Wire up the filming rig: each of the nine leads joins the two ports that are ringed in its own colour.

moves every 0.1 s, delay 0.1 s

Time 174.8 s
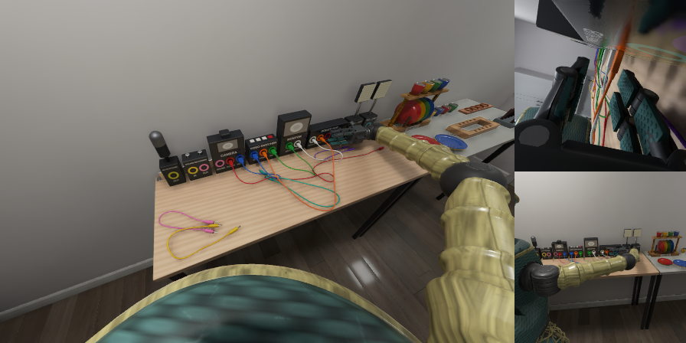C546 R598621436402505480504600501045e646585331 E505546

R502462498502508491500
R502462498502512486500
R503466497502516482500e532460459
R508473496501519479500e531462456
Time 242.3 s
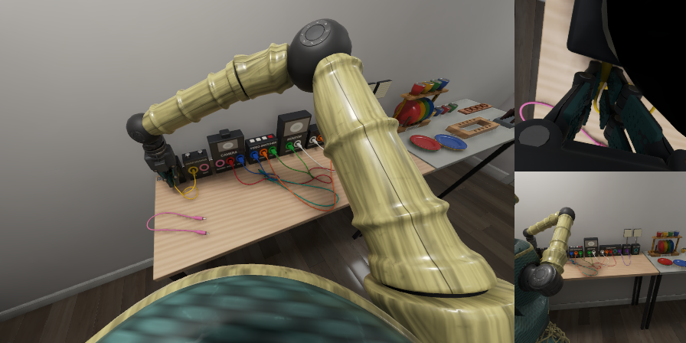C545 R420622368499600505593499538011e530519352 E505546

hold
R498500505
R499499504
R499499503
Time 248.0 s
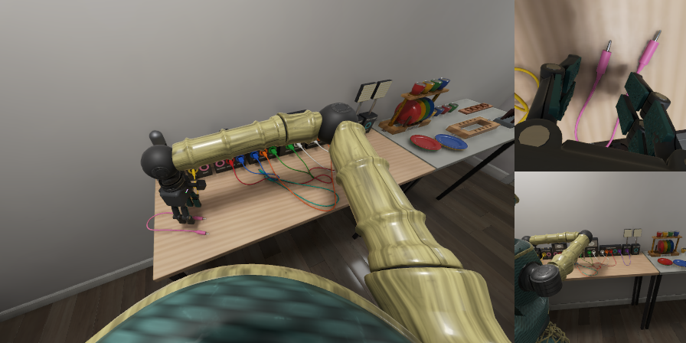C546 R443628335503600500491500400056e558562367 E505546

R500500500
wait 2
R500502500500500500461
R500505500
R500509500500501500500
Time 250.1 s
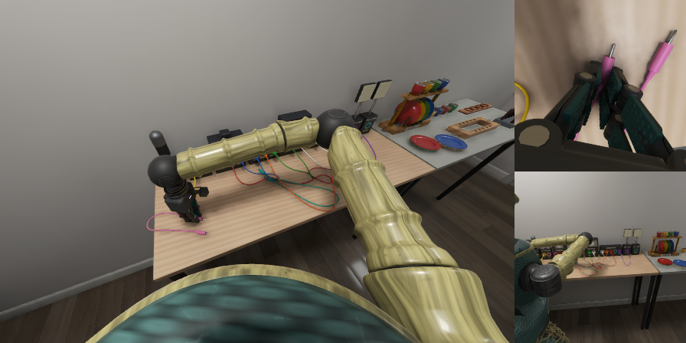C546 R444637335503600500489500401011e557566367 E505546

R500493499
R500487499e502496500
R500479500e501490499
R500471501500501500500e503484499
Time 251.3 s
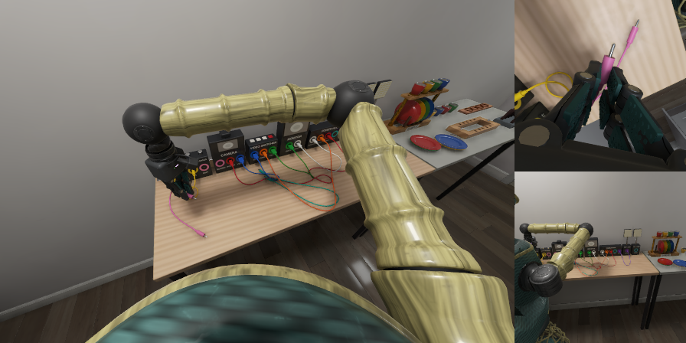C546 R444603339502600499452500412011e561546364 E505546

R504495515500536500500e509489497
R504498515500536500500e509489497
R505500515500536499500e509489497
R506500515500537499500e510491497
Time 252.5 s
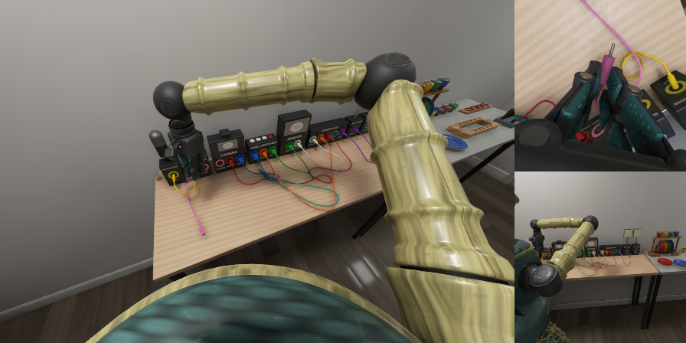C546 R451600357498600497417500556011e572532360 E505546

R505500508500537500500e504486494
R504500508500537500500e502486494
R502500509500537500500e501486494
R502500508500537500500e499485494
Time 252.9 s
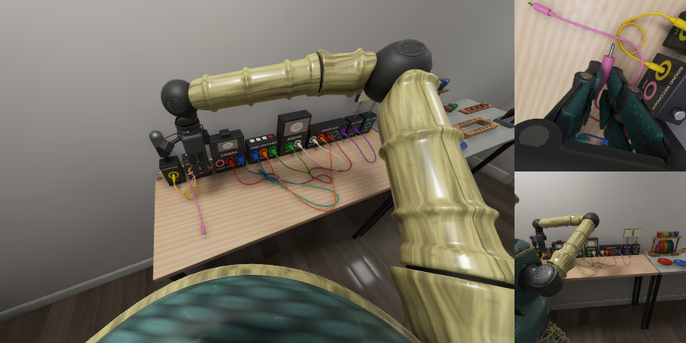C546 R453599361497600499460500592011e575526357 E505546

R502500507500537500500e498485494
R501500507500537499500e497485494
R500502508500537500500e495485494
R499504508500537500500e494485494
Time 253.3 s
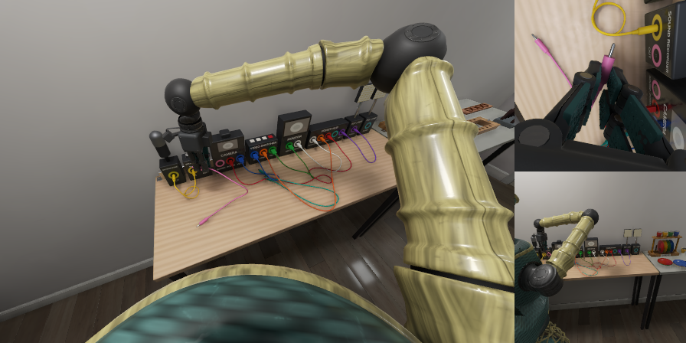C546 R454600364497600501516500599011e574519355 E505546

R499509507500536500500e492488495
R498514506500535500500e490491496
R497521506500532500500e488495499
R497526506500529500500e486499501
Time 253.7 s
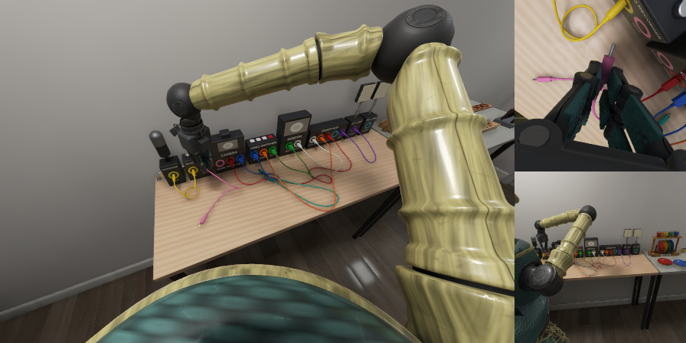C546 R454604368497600502565500576011e570514352 E505546

R496529505500524500500e486502502
R496529506500519500500e487506504
R496525507500514500500e488508505
R496519508501509500500e491507504
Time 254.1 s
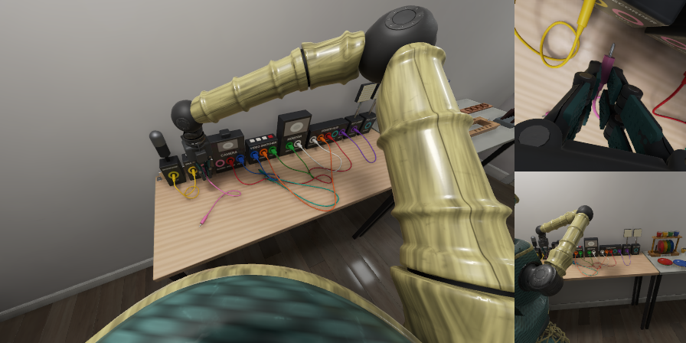C546 R452616370499600503589500546011e564515354 E505546

R497513507501505500500
R497508506
R498503505
R498501504
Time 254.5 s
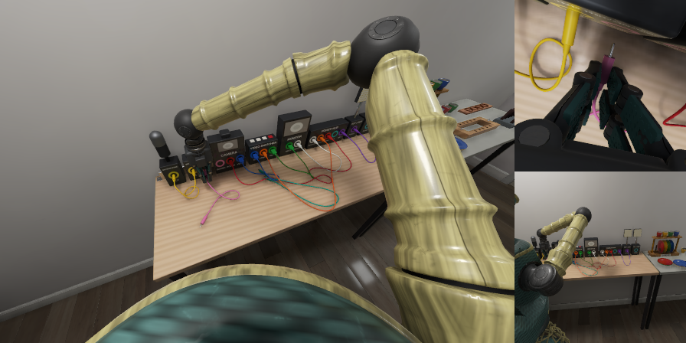C546 R451623373499600504592499538011e561518355 E505546

R499500503
hold
R500499500
hold
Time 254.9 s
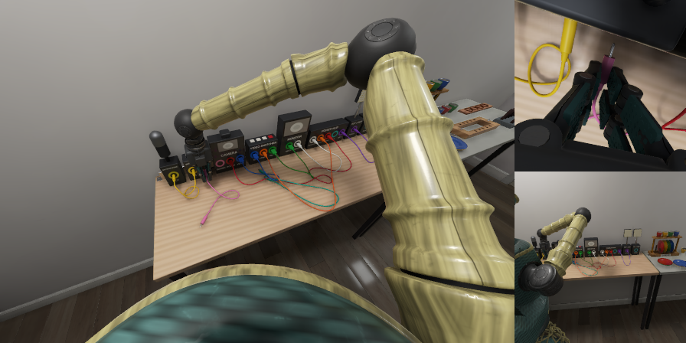C546 R450623375499600504592499538011e560518355 E505546

hold
hold
R500500500
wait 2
R500500501
R500500502
R499500503
R498500504
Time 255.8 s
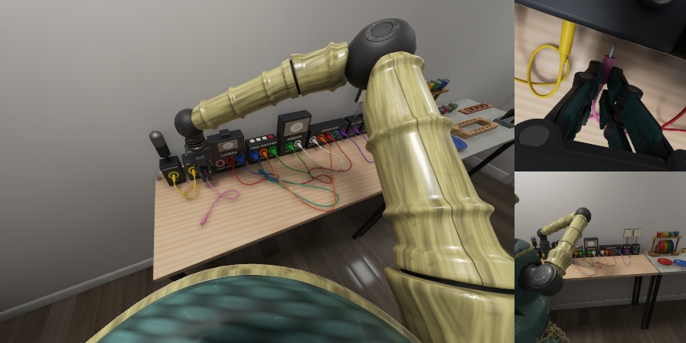C546 R450623375499600504592499538011e560518355 E505546

R498500505
R498500506
R498500506
R497500506
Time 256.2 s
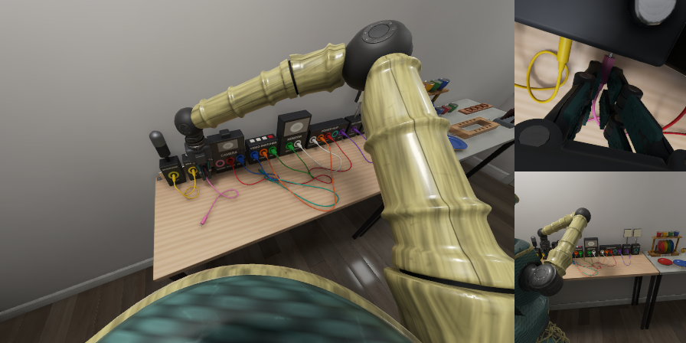C546 R449623378499600503592499538011e559519356 E505546

R497500507e498505502
R497500507
R497500508
R496500509
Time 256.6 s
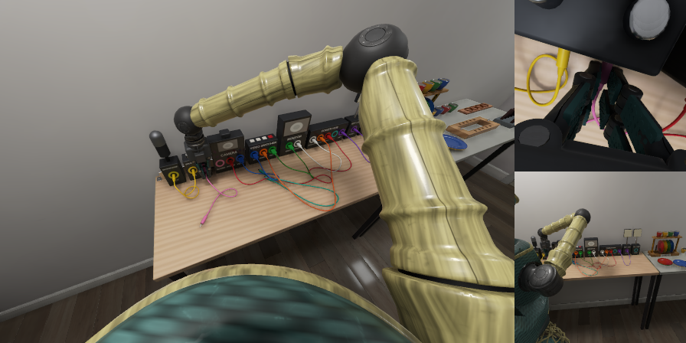C545 R449623379500600503592499538011e558521357 E505546

R496500509
hold
R497500506501500501500
R498500506
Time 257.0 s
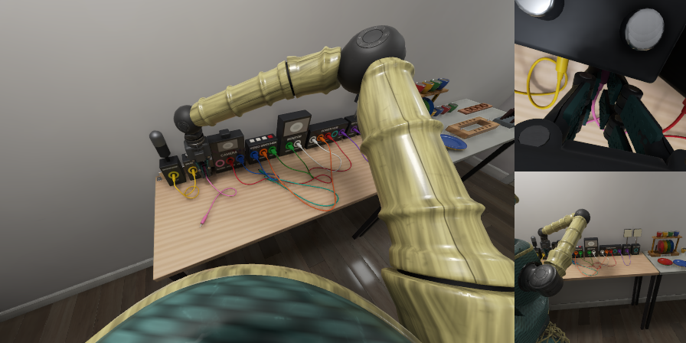C545 R448623380500600502593499538011e558521357 E505546

R498500505
R498500504
R499500503
R499500502
R499500501
hold
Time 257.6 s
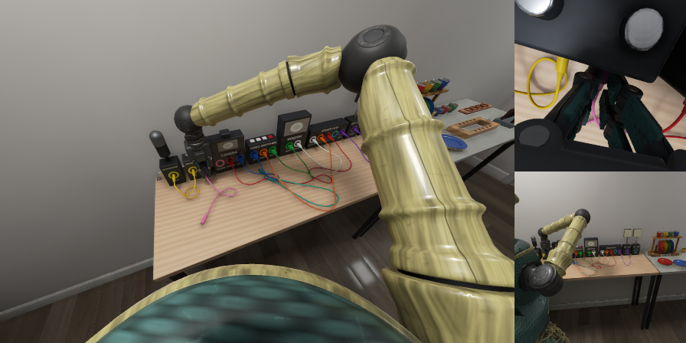C545 R448623380499600503592500538011e558521356 E505546

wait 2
R499500501501500500515
hold
R500500501500500500500
hold
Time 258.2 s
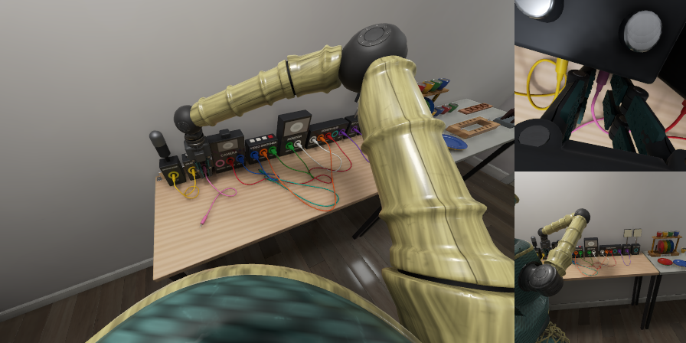C546 R448623380499600503593499538026e558520356 E505546

R500500499
hold
R500498499
R500495499
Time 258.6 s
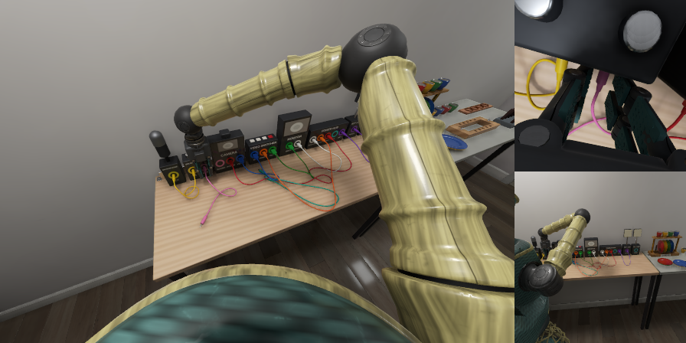C546 R448623380499600503593500538026e558520356 E505546

R501491498
R501486497e505495498
R501480496500498500510e507493497
R502475496500496500500e507490495
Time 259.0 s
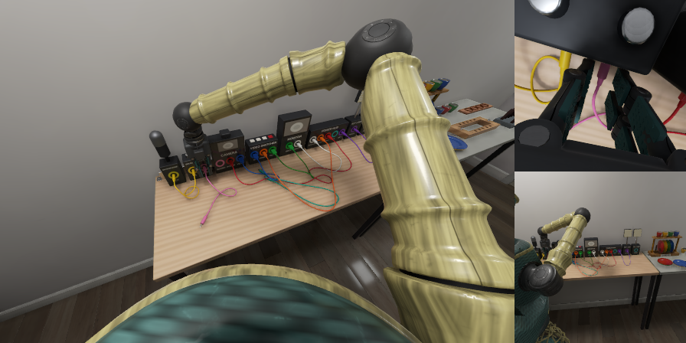C546 R449619379499600503593500538026e559519355 E505546

R502472494500493500518e509489494
R503471492500488500500e511490494
R504473490500483500510e512493496
R505477487500478500500e513497498
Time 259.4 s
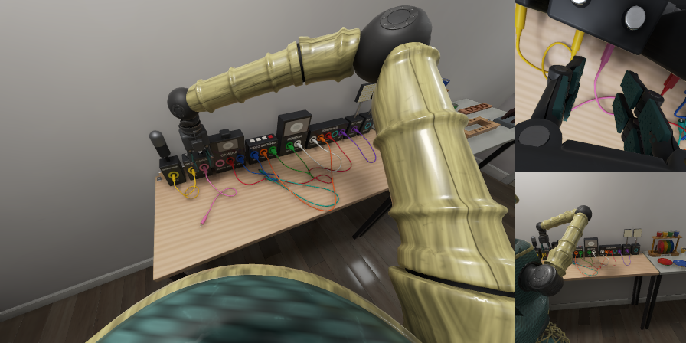C546 R450607377498600503587500548046e563514353 E505546

R505484484500473500500e514501500
R506490481500468500500e514505501
R506494479500466500500e513509503
R506497478500465500500e512511504
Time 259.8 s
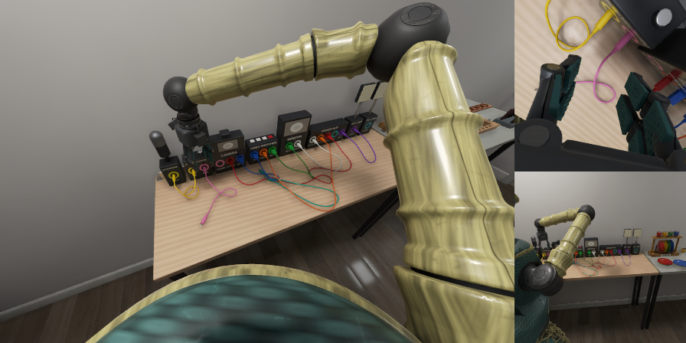C546 R452600370497600503561499579056e569514353 E505546

R505500478499464499500e510512505
R505500478499464499500e508513505
R504500477500463500500e508514505
R503501477500464500500e506513505
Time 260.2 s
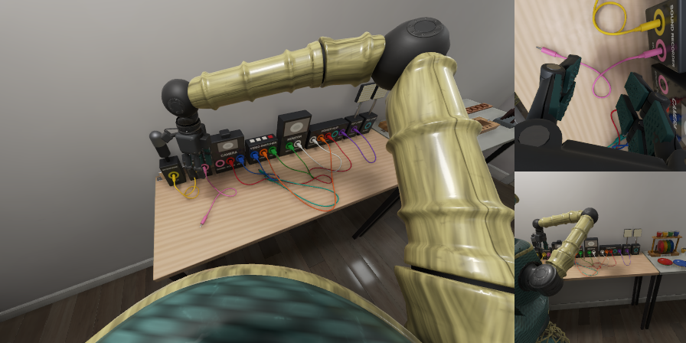C546 R454599360497600501511500599056e574519354 E505546

R503502477500464500500e503513505
R502505478499463499500e501515506
R501510478499464499500e499515506
R500516478500464500500e497518507
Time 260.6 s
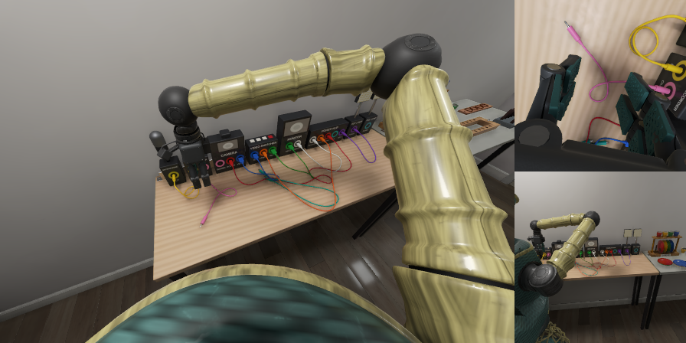C546 R456600350498600499457500590056e576525357 E505546

R500521480500466500500e496521508
R500525484500469500500e495522508
R499527487500474500500e494522508
R498525490500479500500e494519507
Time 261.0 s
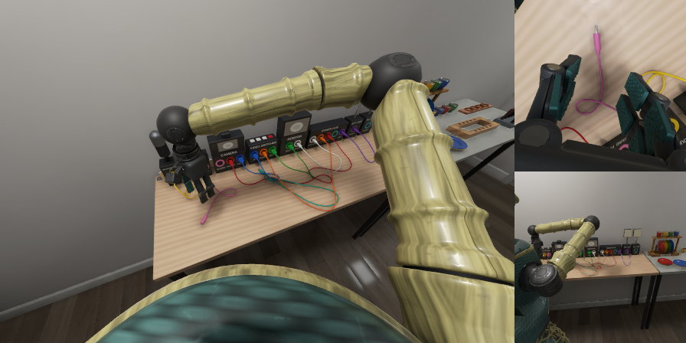C546 R456609342499600498418500557056e574533360 E505546

R499521493500484500500e495515505
R500516495500488500500e497511503
R500510498500493500500e498507502
R500506499500497500500
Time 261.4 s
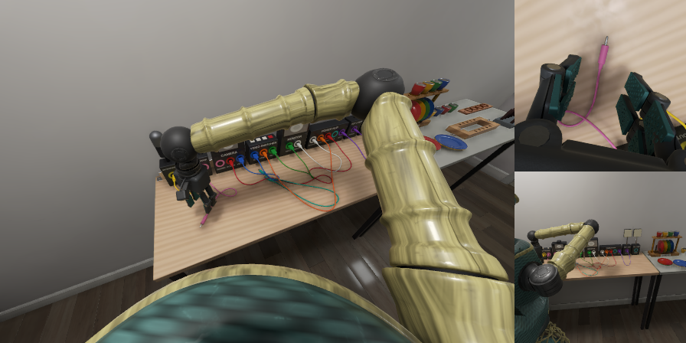C546 R455618338499600498406500533056e572540362 E505546

R499503500500499500500
hold
hold
hold
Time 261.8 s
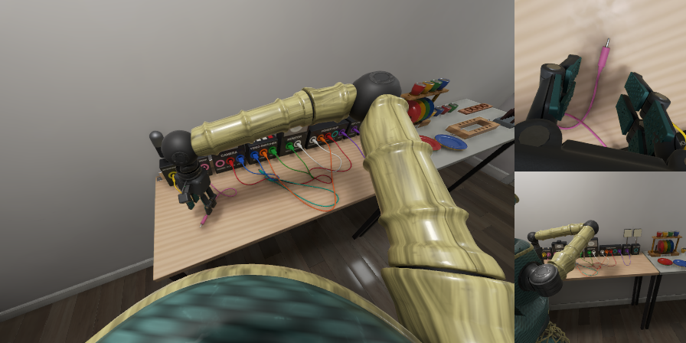C546 R455620338500600498405500530056e572542363 E505546

R500499500500500500461
R500500500500499500500
R500503500
R500506499500499500500
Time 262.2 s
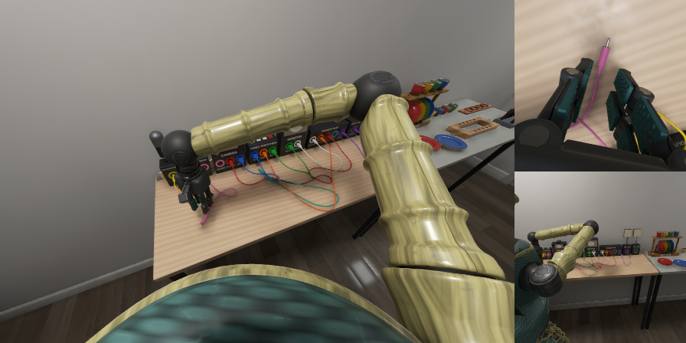C546 R455621338499600498404500530018e572541363 E505546

R499511499500498500500
R499517499e498511503
R499521499e498516504
R500523500
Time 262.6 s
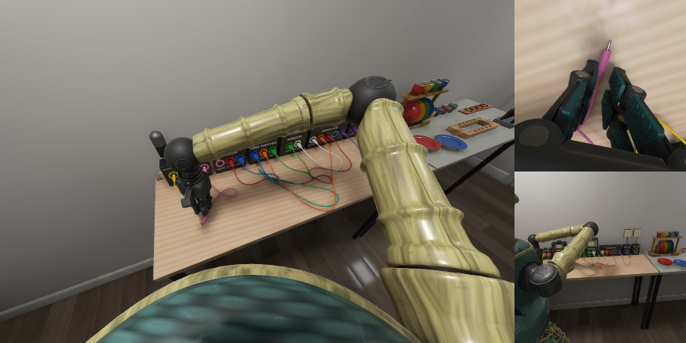C546 R455626338500600498404500528017e571544363 E505546

R500522499
R500518499
R500513500
R500508500e500507501
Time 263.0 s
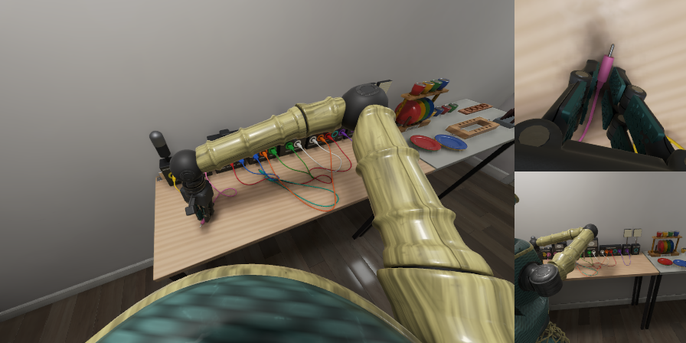C546 R455635338500600498404500528017e570549364 E505546

hold
hold
hold
R499500500500500500483
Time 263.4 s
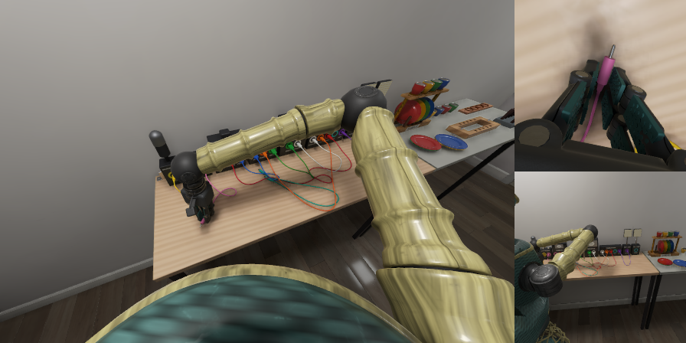C546 R455636338500600498404500528017e570550365 E505546

R500500500
R500500500
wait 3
R500499500
R500497500
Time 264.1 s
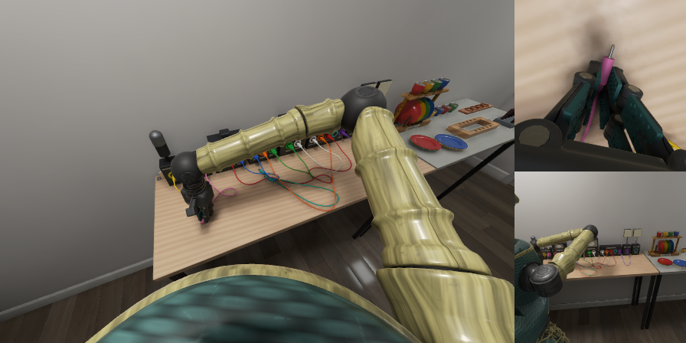C546 R455636338500600498404500528011e569550365 E505546

R500493500
R500487499
R500478499500502501500e506490498
R501470499501504502500e510488497
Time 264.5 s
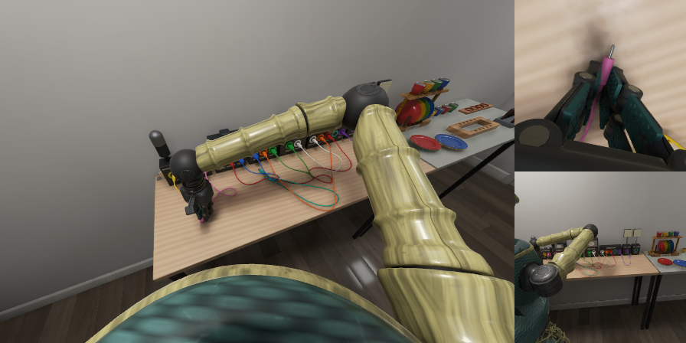C546 R455633338499600498404500528011e570548364 E505546

R502463500502508504500e514480494
R502458500502512505500e517476492
R503456500503517507500e521474490
R505458502505522509500e521471487
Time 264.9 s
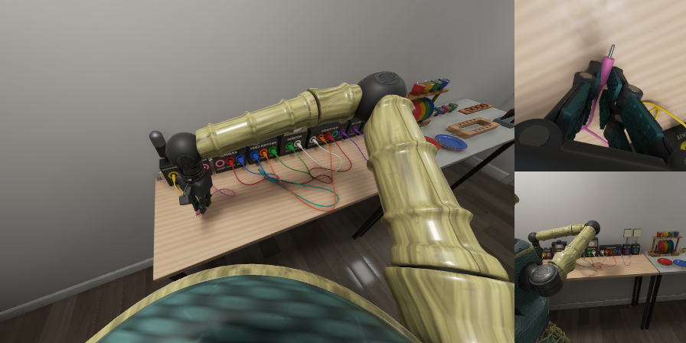C546 R456618338494600501408494539011e576540362 E505546

R507465505507528510500e522470486
R508472509509532510500e518469485
R508482514511534509500e510470486
R509489519511536508500e502474488
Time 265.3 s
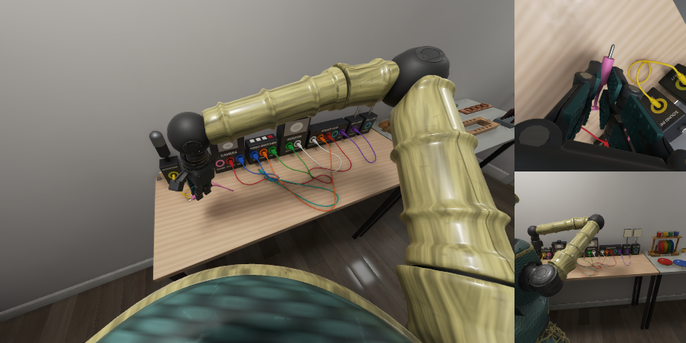C546 R458602340482597516433476570011e585527356 E505546

R510495524511537506500e493476491
R510499527511536503500e484478494
R509500530510537501500e477481496
R508500532508538500500e472484497
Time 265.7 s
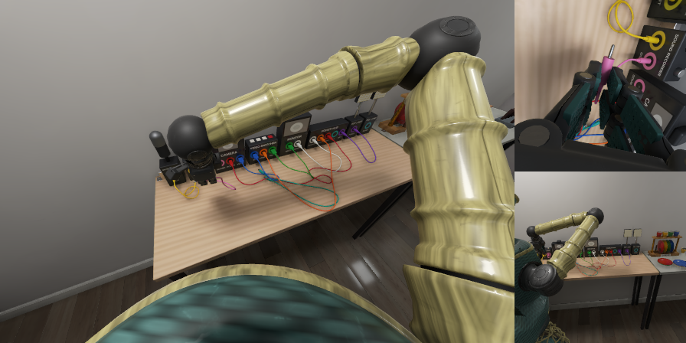C546 R463599350489591541481458589011e583517352 E505546

R508500532505537499500e471489499
R507501530503536499500e472494501
R505503528502536499500e472498502
R503505525501536499500e471502504
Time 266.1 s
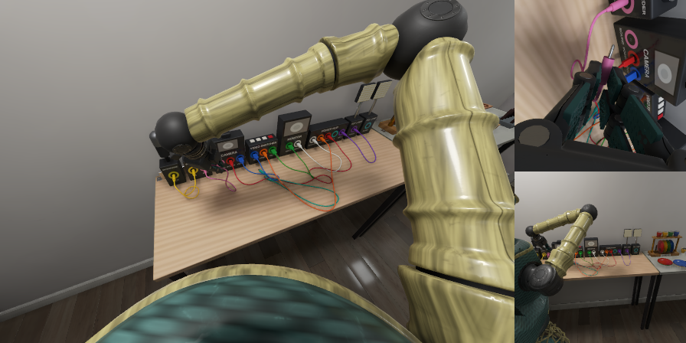C546 R467599364514587547530451582011e572512351 E505546

R501510520500534499500e472507506
R501516516500532499500e474511507
R499523512500528500500e477516508
R498528508500522500500e481519509
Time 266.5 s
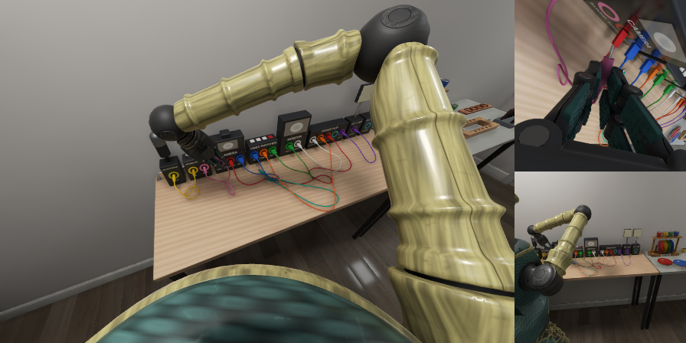C546 R468604373537586534566450555011e560515354 E505546

R497530506500516500500e484520509
R497530506500512500500e486520508
R496526506500507500500e489517506
R496520507501503500500e492514505
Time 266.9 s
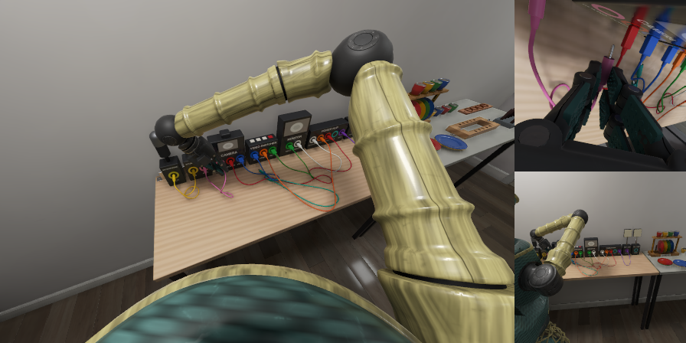C546 R467616376545586522579450536011e553523357 E505546

R497513508
R497507507
R498504505500500500500
R498502504
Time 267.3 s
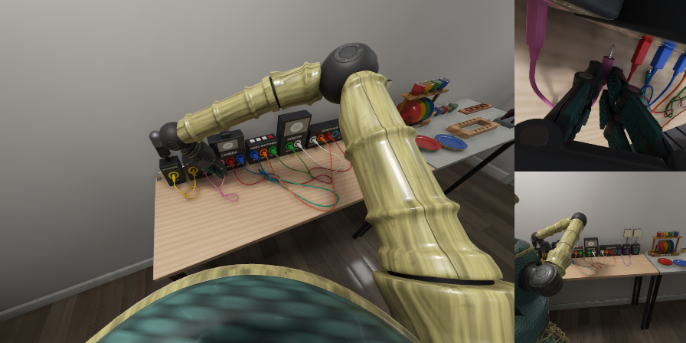C546 R465623380546586522580449533011e550528359 E505546

hold
hold
R500499500
hold
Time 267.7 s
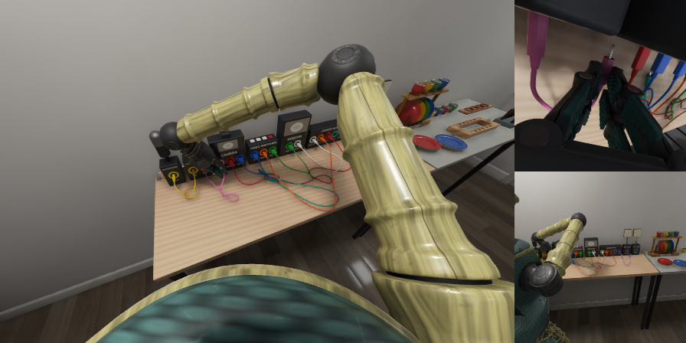C546 R465623381546586522580449533011e549528359 E505546

hold
R500500500
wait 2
R500500500
hold
R500500501
R500500502
R499501503
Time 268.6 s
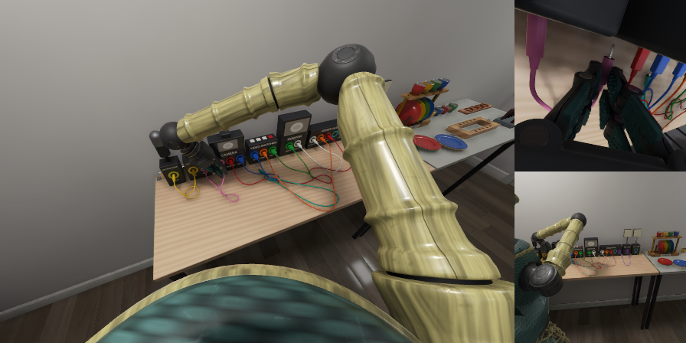C546 R465623381546586522580449533011e549528359 E505546

R499500504
R498500505
R498500505
R497500506
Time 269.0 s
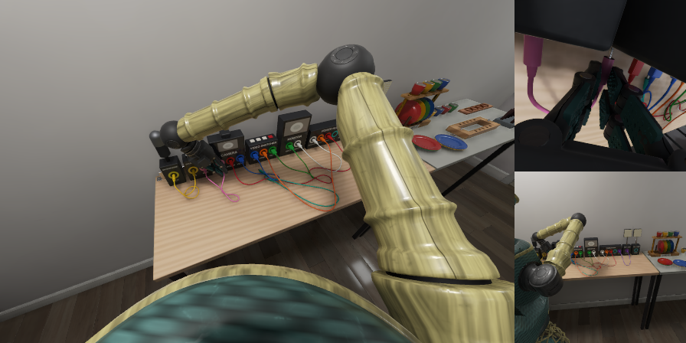C546 R464623383546586522580449533011e549529359 E505546

R497500508
R497501508e500505502
R497501507
R497501508
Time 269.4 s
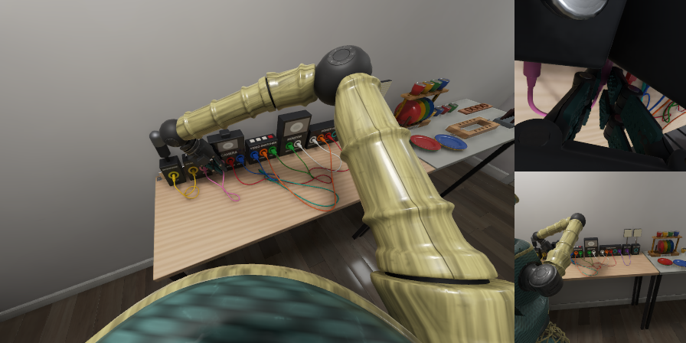C545 R463623385546586521580449533011e548530360 E505546

R497501509
R497501508
R498501507
hold
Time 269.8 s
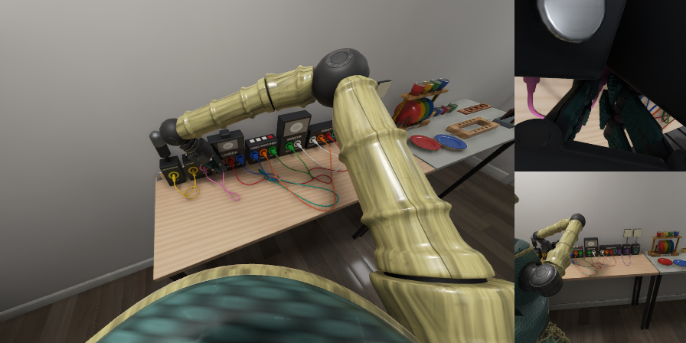C545 R463623387547586521580449532011e547530360 E505546

R498501506
R498501505
R498501504
R499501503
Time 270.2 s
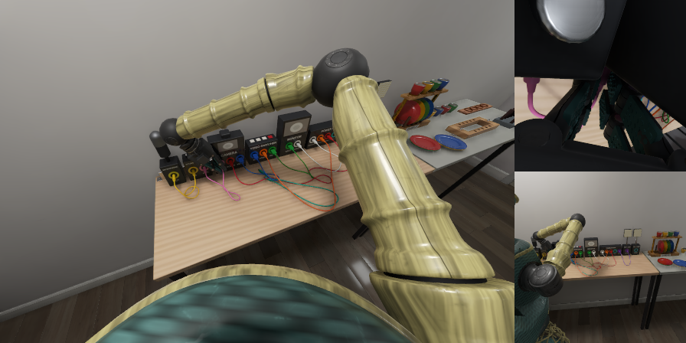C545 R463623387547586521580449532011e547530360 E505546

hold
R499501502
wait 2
R499501502500499501515
hold
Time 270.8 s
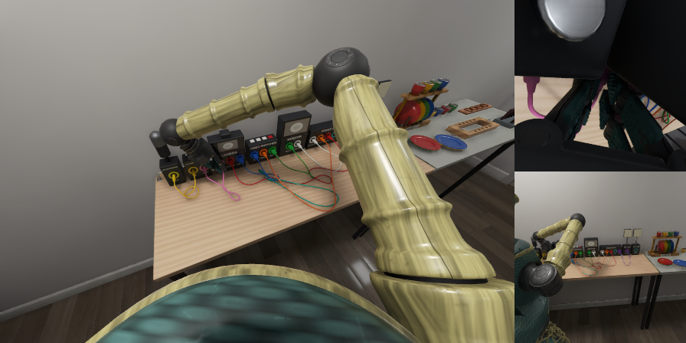C545 R463623386546586521580449532011e547530360 E505546

hold
R500499499500500500500
hold
hold
